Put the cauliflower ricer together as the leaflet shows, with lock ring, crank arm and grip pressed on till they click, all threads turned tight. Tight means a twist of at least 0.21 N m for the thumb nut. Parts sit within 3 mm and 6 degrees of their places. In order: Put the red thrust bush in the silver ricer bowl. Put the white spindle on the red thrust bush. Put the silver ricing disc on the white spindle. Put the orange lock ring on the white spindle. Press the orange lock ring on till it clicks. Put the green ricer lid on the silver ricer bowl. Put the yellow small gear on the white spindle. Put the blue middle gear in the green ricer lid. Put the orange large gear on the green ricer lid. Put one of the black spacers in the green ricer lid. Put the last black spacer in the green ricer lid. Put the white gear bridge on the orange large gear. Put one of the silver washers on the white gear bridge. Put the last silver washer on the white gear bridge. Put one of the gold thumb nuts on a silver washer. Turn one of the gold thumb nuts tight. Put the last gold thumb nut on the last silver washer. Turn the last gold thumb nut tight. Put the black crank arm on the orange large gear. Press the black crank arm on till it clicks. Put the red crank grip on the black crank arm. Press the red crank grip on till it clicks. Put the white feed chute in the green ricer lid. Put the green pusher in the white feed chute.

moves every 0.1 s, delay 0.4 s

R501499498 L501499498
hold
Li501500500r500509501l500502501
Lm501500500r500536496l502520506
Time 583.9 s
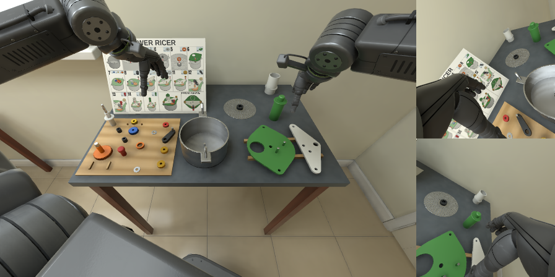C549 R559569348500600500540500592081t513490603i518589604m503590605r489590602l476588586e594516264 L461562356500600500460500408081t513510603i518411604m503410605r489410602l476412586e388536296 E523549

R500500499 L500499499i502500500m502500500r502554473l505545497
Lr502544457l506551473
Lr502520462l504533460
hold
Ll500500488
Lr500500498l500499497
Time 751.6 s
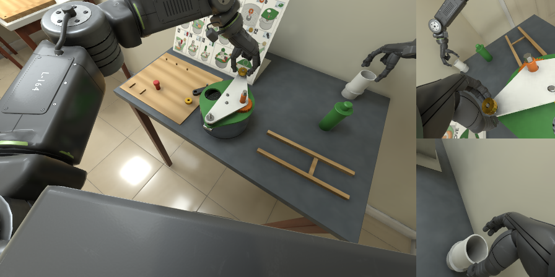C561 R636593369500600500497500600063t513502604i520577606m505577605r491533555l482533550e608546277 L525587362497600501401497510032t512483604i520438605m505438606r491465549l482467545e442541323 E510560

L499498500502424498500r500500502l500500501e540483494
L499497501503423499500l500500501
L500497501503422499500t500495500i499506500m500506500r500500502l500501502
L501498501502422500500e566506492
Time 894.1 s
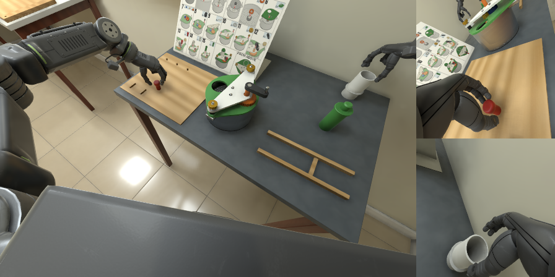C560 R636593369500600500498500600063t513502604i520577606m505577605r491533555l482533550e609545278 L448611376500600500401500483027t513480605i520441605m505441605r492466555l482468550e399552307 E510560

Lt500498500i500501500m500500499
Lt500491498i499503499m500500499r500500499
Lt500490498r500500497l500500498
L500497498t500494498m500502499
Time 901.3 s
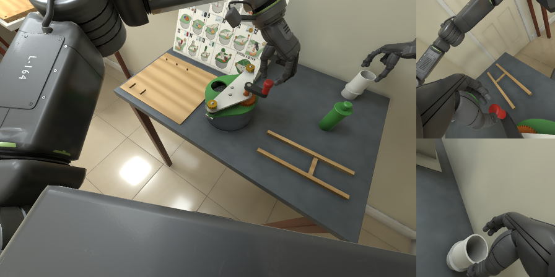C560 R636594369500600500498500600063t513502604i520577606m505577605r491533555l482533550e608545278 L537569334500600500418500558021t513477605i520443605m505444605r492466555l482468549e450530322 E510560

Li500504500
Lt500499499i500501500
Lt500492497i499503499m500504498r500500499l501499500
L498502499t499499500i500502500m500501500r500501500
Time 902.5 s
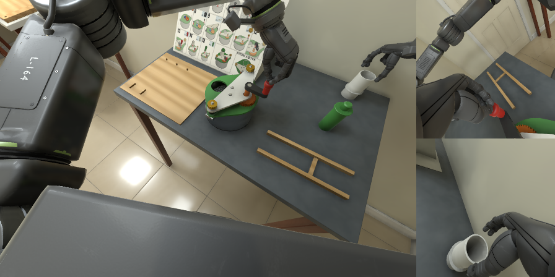C560 R636594369500600500498500600063t513502604i520577606m505577605r491533555l482533550e608545278 L537571334501600500418501558000t513462602i519455604m505457604r492466554l482467549e450531322 E510560

hold
Li502496501
L497512502i502495502m500498502
Lm500497502
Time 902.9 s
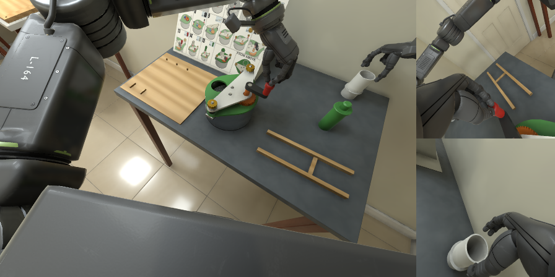C560 R636593369500600500497500600063t513502604i520577606m505577605r491533555l482533550e608545279 L537571334501600500418501558000t513468604i519456605m505454604r492466556l482467550e450531323 E510560

Li502494502
Lt500499500
L497507501i502493502m500496502
L497502501t500503501i502489503m500492503
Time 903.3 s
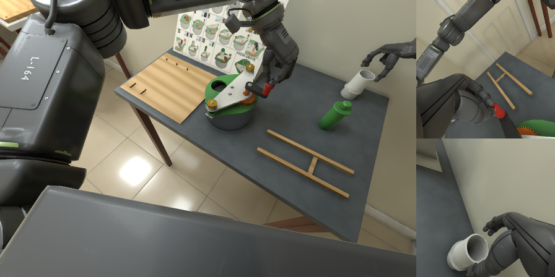C560 R636593370500600500497500600063t513502604i520577606m505577605r491533555l482533550e608545279 L537571334502600500418502558000t513468604i519456604m505455604r492466556l482467550e450531323 E510560

L497497501t499511500i502482502m500485502
L498493500t500517500i502475501m500478502
L499492498i501474499m500478500
Lt500507500i499492499m500489499
Li498505500m500502499
L498498499i499509501m500507500
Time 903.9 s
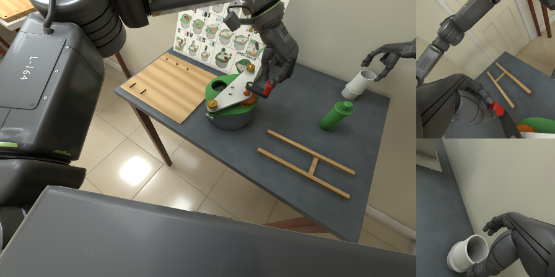C560 R636593369500600500497500600063t513502604i520577606m505577605r491533555l482533550e608545278 L537571334501600500418501558015t512474605i521446606m505446605r492466556l482467550e450531322 E510560

hold
Li500503500m500503500
hold
hold
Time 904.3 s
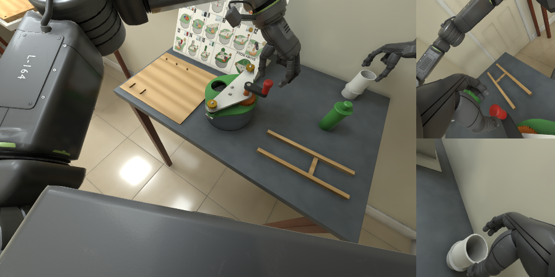C560 R636593369500600500498500600063t513502604i520577606m505577605r491533555l482533550e608545278 L537569334501600500418500558038t512484605i520434605m505433605r492466556l482467550e450530322 E510560

hold
L498500499
L498504499
L499508500
L499511500
L499512500
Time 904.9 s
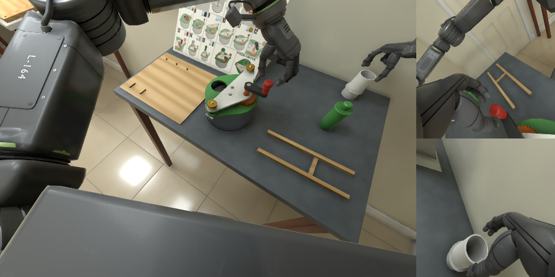C560 R636593369500600500498500600063t513502604i520577606m505577605r491533555l482533550e608545278 L537569334501600500418500558033t512484605i520438606m505437605r492466556l482467550e450530321 E510560

L498509499
hold
hold
Lt500497500i500504500m500503500
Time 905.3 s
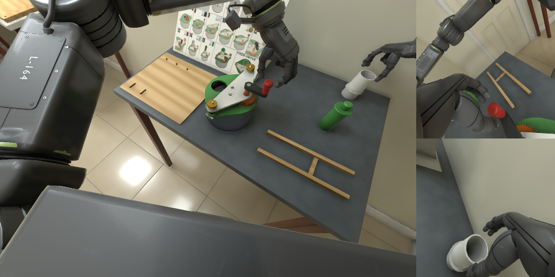C560 R636593369500600500498500600063t513502604i520577606m505577605r491533555l482533550e608545278 L537571334501600500418500558033t512484605i520438606m505437605r492466556l482467550e450531322 E510560

Lt500491500i500510500m500509500
Lt500492500i500507500m500507500
Lt501494499i500504499m500503499r500500499
Lt501490497i499505498m500504498r500500497l500500498
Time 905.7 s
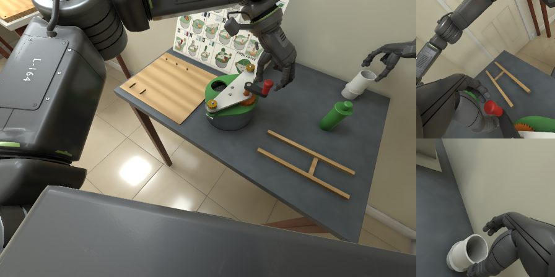C560 R636593369500600500498500600063t513502604i520577606m505577605r491533555l482533550e608545278 L536573334501600500418500558033t512484605i520438606m505437605r492466556l482467550e450532322 E510560

Lt501492498
Lt500497499i499504499m500502500
L499499498500501500500t500496499r500500498l501500498
L498499498500503500500t500494499i499505499r500500498
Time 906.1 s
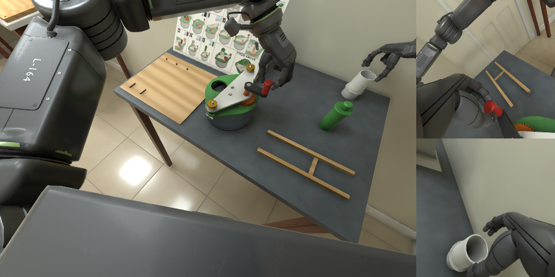C560 R636593369500600500498500600063t513502604i520577606m505577605r491533555l482533550e608545278 L536573334501600500418500558019t513477605i520445606m505445605r492466555l482467550e450532322 E510560

L498499498500504500500t500493498m500502499r500500498l501500498
L498499498500504500500t501492498m500503499r500500498l500500498
L498498498i500505499r500500498
L498496499l500500498
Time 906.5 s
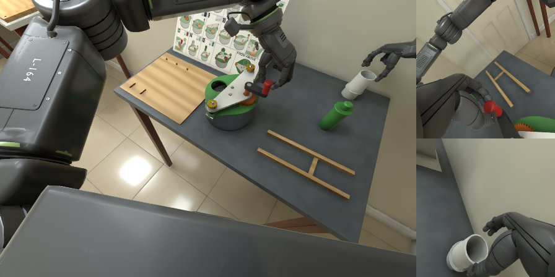C560 R636593369500600500498500600063t513502604i520577606m505577605r491533555l482533550e608545278 L537573334501600500419500558017t513476604i520446605m505446605r492466552l482467547e450532322 E510560

L498494499
L498493499r499499499l500499499
Le502495499
hold
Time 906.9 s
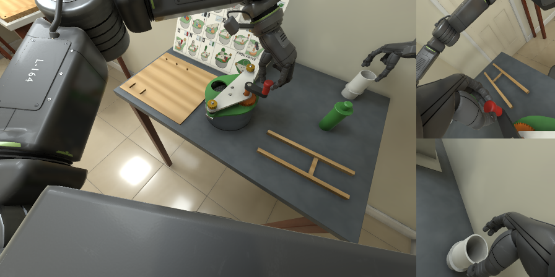C561 R636593369500600500498500600063t513502604i520577606m505577605r491533555l482533550e608545278 L536573333500600500421500561017t513475604i520446605m505446605r492466550l482467545e451533322 E510560

Lt500491498i499505499m500503499r500499499l500499499
Lt500490497i499506498
Lt500488497m500504499r500499499
Lr500499499
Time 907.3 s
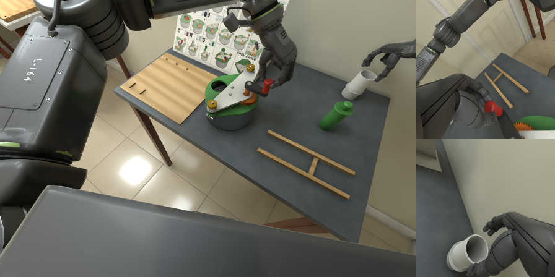C561 R636593369500600500498500600063t513502604i520577606m505577605r491533555l482533550e608545278 L536572334500600500421500561016t513476604i520446605m505447605r491466549l482466544e451532322 E510560

R498500498 Li499506498m500504498
R498507497 L499502498
R498515497 L499505498t501491498i499505499m500503499
R498519497 Lt500497499i500501500m500501500
R498519498 Lt500501500i500499500m500499500
R498513498 Lt500502500i500499500m500499500
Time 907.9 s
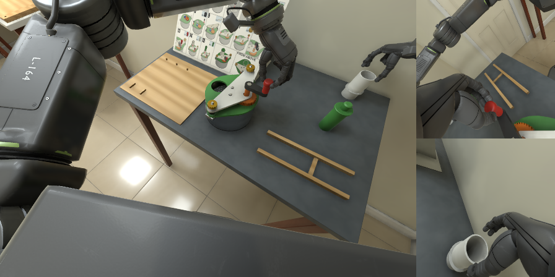C561 R636594369500600500498500600063t513502604i520577606m505577605r491533555l482533550e608545278 L536572333500600500421500561016t513475605i520447605m505447605r492464547l482465543e451531322 E510560

Lt500502500i500498500m500498500
Lt500503500i500498500m500498500
Rt500503500i500498500m500497500 L499499499t500505500i500494500m500494500r500501501l500500501
Rt500509500i500492500m500492500 Lt500508500i500492500m500492500
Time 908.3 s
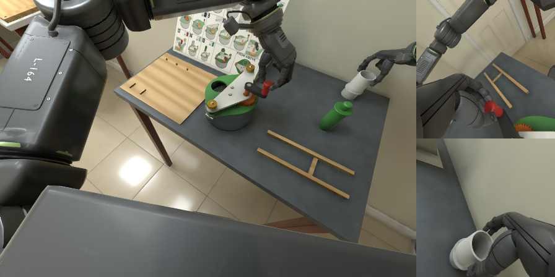C560 R636599369500600500497500600063t513502604i520577606m505577605r491533555l482533550e608548278 L536573333500600500421500561017t512476605i521446606m505446605r492464547l482465543e451532322 E510560

Rt500505500i500498500m500495500 Li499493500m500493500r500501505l500502504
Rt500506500i500498500r500501499l500500499 Lr500501504l500501503
Rt500501500i500499500m500498500r500501500l500499500 Ll501501505
Rt500504500i500496500m500495500l500499500 Lr500500502
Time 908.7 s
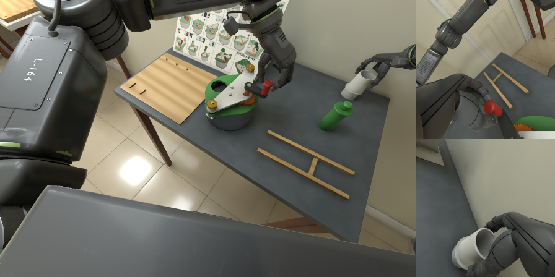C560 R636601369500600500497500600062t513502604i520576606m505577605r491533555l482533550e608549278 L536573333500600500421500561024t512480605i521443606m505443605r492464547l482465543e451532322 E510560

Rt500504500i500496500r500500501 Ll501501502
Rt499500500i500496500m500500499l500501500 Lr500500502l500500501
Rt500503500i500499500m500499499 Ll500500501
Rt500508500i500498500m500496499r500500499l500501499 Lr500500502l500500501
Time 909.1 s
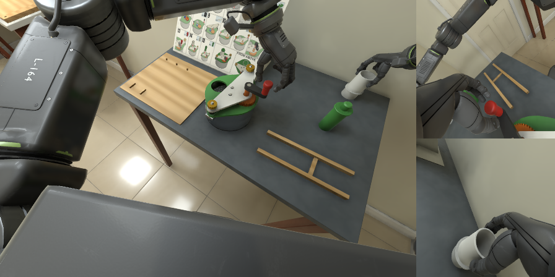C560 R636601369500600500498500600050t513509604i520572606m505571606r491534555l482533550e608549278 L536573333500600500421500561037t512486605i520436606m505436605r492466552l482466547e451532322 E510560

Rt501513499i499496500m500494500r500500497l501500498
Rt501513498i499495499m500493499l501500498
Ri499494500l501500498
Rt501512499m500492499r500500498l501500498
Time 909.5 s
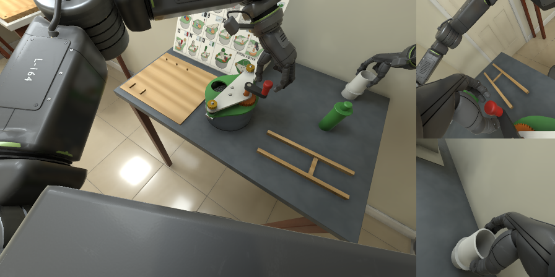C560 R636601369500600500498500600049t512508605i520570606m505570605r491534556l482533550e608549278 L536573333500600500421500561037t512486605i520436606m505436605r492466554l482467550e451532322 E510560

Ri500494500r500500498 L498498499
Rm500493499r500500498l500500498 L498489499
L496479498
Rr500500498l500500498 L485469494500499500500
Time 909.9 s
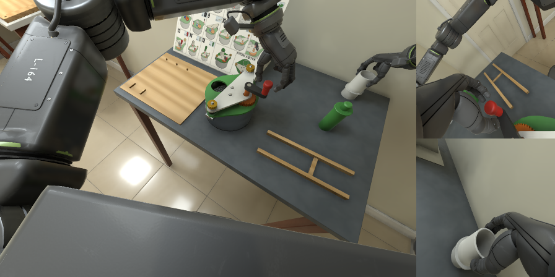C560 R636601369500600500497500600046t513510604i520570606m505569605r491534553l482533547e608549278 L536573333500600500421500561037t512486605i520436606m505436605r492466555l482467550e451532322 E510560

L471466489500498500500t500501500i500499500m500498500
L456469483500497500500e456482494
R497497498r500501498l500501499 L445477479500497500500i500499500e443486491
R496489498 L438486476500496500500e436491487
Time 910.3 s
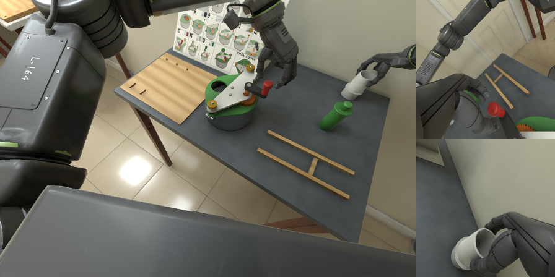C561 R636601369500600500497500600046t513510605i520569606m505568605r492534551l482533546e608549278 L536571333501600500421500561037t512486605i520436606m505436605r492466555l482467550e451531322 E510560

R493478498500498500500 L435494474500496500500e434497484
R481465497500495500500 L434500473499496500500e433503480
R467456495500492500500 L433503473499496501500e434507476
R452455493500489500500 L434508473499496501500e437512473
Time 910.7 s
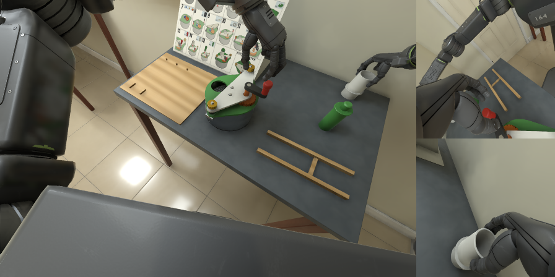C560 R636601369500600500497500600046t513510605i520569606m505568605r492534549l482534544e608549278 L523561329501600501419500559039t512487605i520435606m505434605r492466555l482467550e438526320 E510560

R442457492500487500500 L434511474499496501500e438514468
R436463491500486500500 L436516475e442517465
R432467491500485500500 L440520476499497500500
R430470492500483501500 L452523481
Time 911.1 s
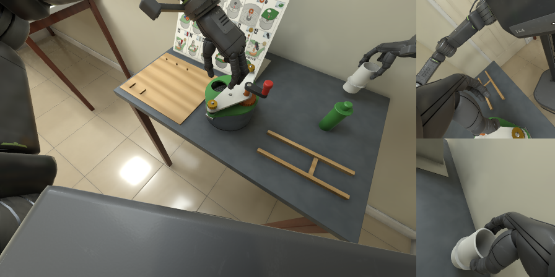C561 R632592368500600500493500600046t513510605i520569606m505568605r492535548l482534544e611544275 L505560322501600501417501555039t512487605i520435606m505434605r492466555l482467550e416525314 E510560

R429472491499482501500e496485501 L466523486499498501500
R429474491499482501500e493484505 L481517491
R428477491499481500500
R428479492500481500500 L497503497500500500500
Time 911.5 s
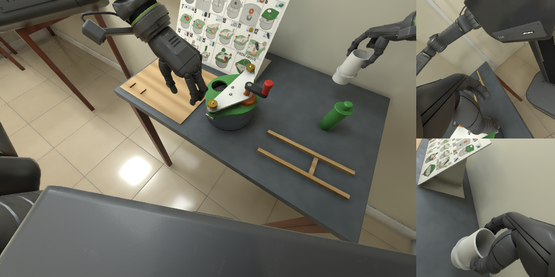C560 R611579366501600500477500597046t513510605i520569606m505568605r492535548l482534544e614537270 L483565314501600500414501551039t512487605i520435606m505434605r492466555l482467550e397530303 E510560

R427480491500480501500
R427481491500480501500e484490517 L499500499
R426483491500480501500e481488519
R426485491500481501500
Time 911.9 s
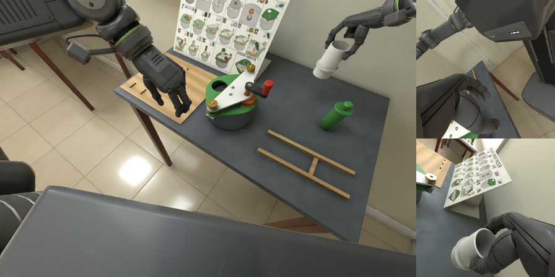C560 R588571364501600500458501591046t513510605i520569606m505568605r492535548l482534544e613532270 L477570311500600500414501550039t512487605i520435606m505434605r492466555l482467550e390534297 E510560

R426486491500481501500
R427488491500482500500
R426490491500482500500
R426492490500483500500e468494526
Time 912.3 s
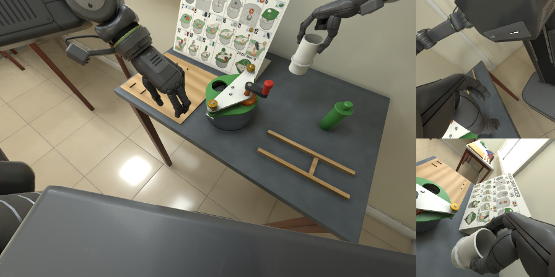C560 R565565362501600500439500580046t513510605i520569606m505568605r492535548l482534544e608528275 L476570311501600500414501550039t512487605i520435606m505434605r492466555l482467550e390535297 E510560

R426495490500483501500e465494526
R426499490500484501500e462496526
R428505491500485501500e460499526
R436515492500487501500
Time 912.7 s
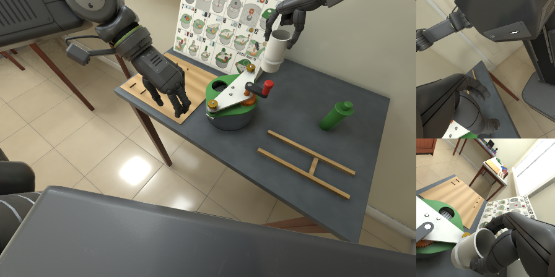C560 R542562360501600500425501566046t513510605i520569606m505568605r492535548l482534544e601526282 L476570311501600500414501550039t512487605i520435606m505434605r492466555l482467550e390535297 E510560

R447525493500490501500
R465532494500493501500
R482532496
R494524497
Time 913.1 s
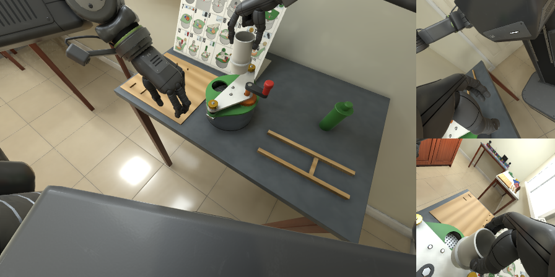C560 R519562357501600500414501552046t513510605i520569606m505568605r492535548l482534544e589524290 L477570311501600500414501550039t512487605i520435606m505434605r492466555l482467550e390535297 E510560

hold
hold
hold
hold
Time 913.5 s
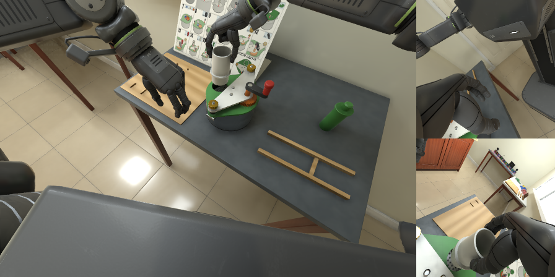C560 R507571356500600499411500545046t513510605i520569606m505568605r492535548l482534544e582528295 L477571311501600500414501550039t512487605i520435606m505434605r492466555l482467550e390535297 E510560

hold
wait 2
L503499499
hold
hold
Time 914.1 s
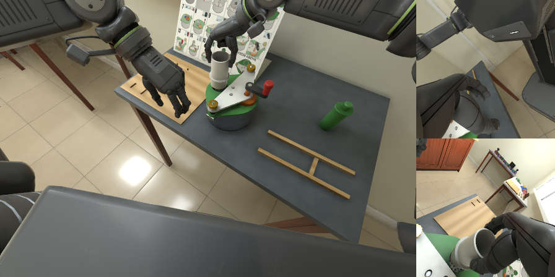C560 R507574356500600500411500545046t513510605i520569606m505568605r492535548l482534544e582530296 L476571311501600500414501550039t512487605i520435606m505434605r492466555l482467550e390535297 E510560

hold
L501500498
hold
hold
R503502499501500499500
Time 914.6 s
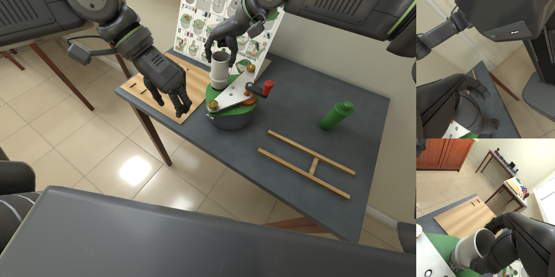C560 R507574356500600500411500545046t513510605i520569606m505568605r492535548l482534544e582530296 L477571311501600500414501550039t512487605i520435606m505434605r492466555l482467550e390535297 E510560

R504506500
R504509500
R503510500
R502511499
R501511499
R501514498
R501516498e499506502
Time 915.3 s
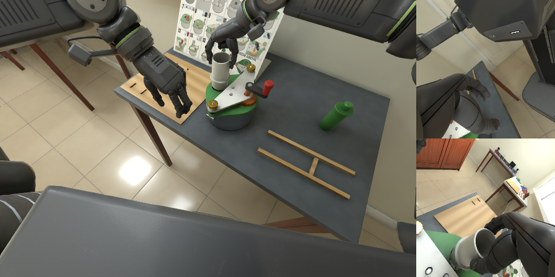C560 R508575356501600500411500545046t513510605i520569606m505568605r492535548l482534544e583530296 L477571311501600500414501550039t512487605i520435606m505434605r492466555l482467550e390535297 E510560

R501516499
R500514499
R500509499
hold
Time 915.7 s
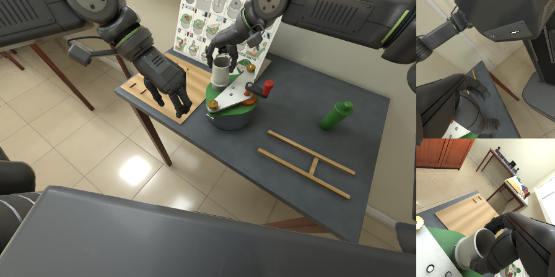C560 R508579356501600500411501545046t513510605i520569606m505568605r492535548l482534544e583532296 L477571311501600500414501550039t512487605i520435606m505434605r492466555l482467550e390535297 E510560

hold
hold
Rt500510499i499496499m501495499r500501499l500501499
R501499499t500503500i500499500m500498500l500501500
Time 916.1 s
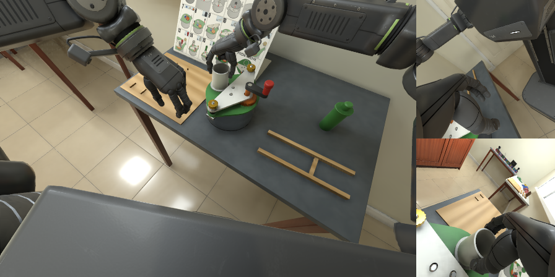C560 R508584356501600500411501545046t513510605i520569606m505568605r492535548l482534544e583534296 L477570311501600500414501550039t512487605i520435606m505434605r492466555l482467550e390535297 E510560

Rt500499500i500501500m500501500r500499500l500500501
Rt500499500i500501500r500499501l500499501
Rt500498500i500502500m500502500
R501497498t500498500i500503500m500503500
R501488498t500495500i500506500m500506500r500500501
R504477497t500492500i500507500m500508500r500500503l501499502
R517468494r500499503l501498503
R533465490t500503500i500497500m500496500r500500506l501499506e524487484
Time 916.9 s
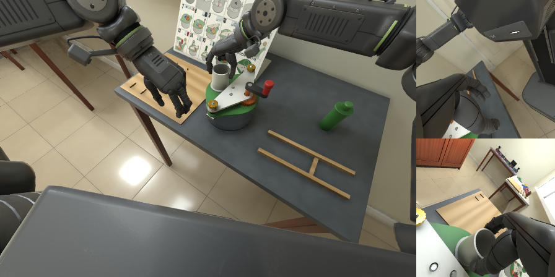C560 R508584356501600500411501545050t513508605i520571605m505570605r492534548l482534544e583534296 L477570311501600500414501550039t512487605i520435606m505434605r492466555l482467550e390535297 E510560

R549468486t500511500i500490500m500488500e535489476
R561474483i500489500m500488500e541493471
R567480482t500510500i500489500m500490500e544499467
R569485481t500503500i500495500e543503465
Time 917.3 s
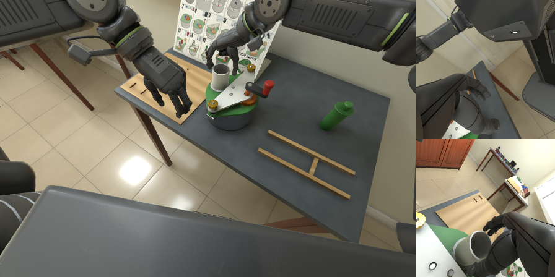C560 R509580356501600501411501545063t513502605i520577606m505577606r492534550l482533545e584532295 L477570311501600500414501550039t512487605i520435606m505434605r492466555l482467550e390535297 E510560

R570490481t500503500i500495500e541506463
R571493480t500503500e537509464
R571496480t500503499i499497499m500498499l500500499e534510463
R572498480t500508499i499496499m500496499r500500498l500500498e531511463 L500499499
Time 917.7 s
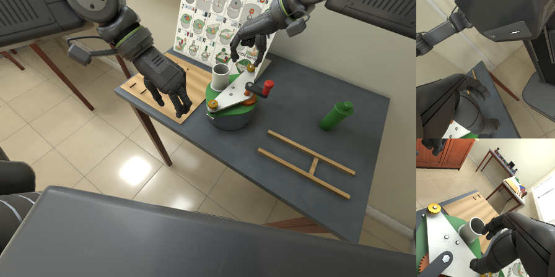C560 R526570352501600501411500545042t513511605i520567606m505565606r492534555l482533550e597529287 L477571311501600500414501550039t512487605i520435606m505434605r492466555l482467550e390535297 E510560

R572500480t500501500i500501500m500500499r500499500l500501500e527510464
R572503480m500501500r500500501l500500501
R571506481l500500501
R571509481
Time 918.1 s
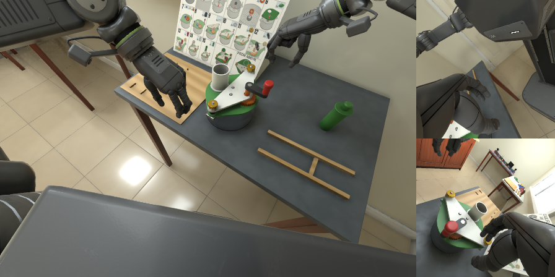C560 R548567346500600501411500545034t513515605i520562605m505562605r492534555l482533550e609531275 L477571311501600500414501550039t512487605i520435606m505434605r492466555l482467550e390535297 E510560

R570513481
R568517481
R560525483e510512477
R549532486e507511484
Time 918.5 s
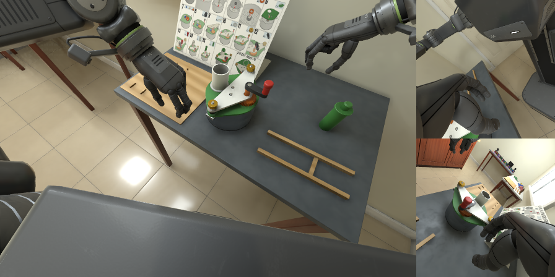C560 R571568340500600501411500545032t513517605i520562605m505561605r492534556l482533550e618535263 L477570311501600500414501550039t512487605i520435606m505434605r492466555l482467550e390535298 E510560

R532536490e504509491
R517534494e503511495
R507524497e501507498
hold
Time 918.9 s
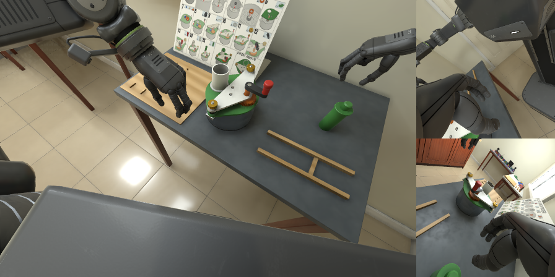C560 R592573335500600501411500545033t513517605i520562605m505562605r492534556l482533550e622540254 L477570311501600500414501550039t512487605i520435606m505434605r492466555l482467550e390535298 E510560

hold
hold
hold
hold
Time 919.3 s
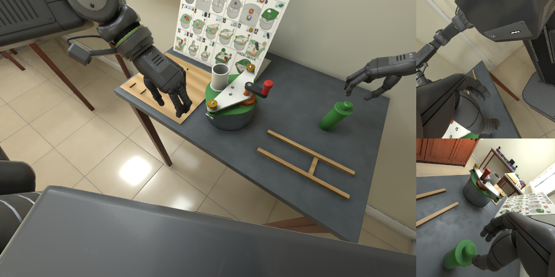C560 R600584332500600500411500545033t513517605i520562605m505562605r492534556l482533550e623543250 L477571311501600500414501550039t512487605i520435606m505434605r492466555l482467550e390535298 E510560

hold
hold
R498499499
R497499500
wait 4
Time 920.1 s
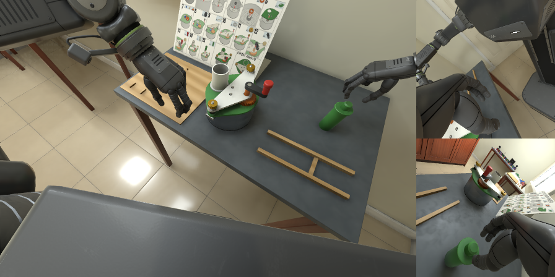C560 R601585332501600500411500545033t513517605i520562605m505562605r492534556l482533550e624543250 L477570311501600500414501550039t512487605i520435606m505434605r492466555l482467550e390535298 E510560

R500509497
R500517497
R500522497
R499521498
R499515498
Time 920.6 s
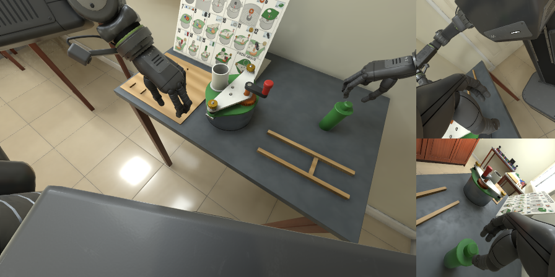C560 R600585333501600500411500545033t513517605i520562605m505562605r492534556l482533550e624543251 L477570311501600500414501550039t512487605i520435606m505434605r492466555l482467550e390535298 E510560

hold
hold
Rt500504500i500497500m500498500
Rt500509500i500491500m500492500
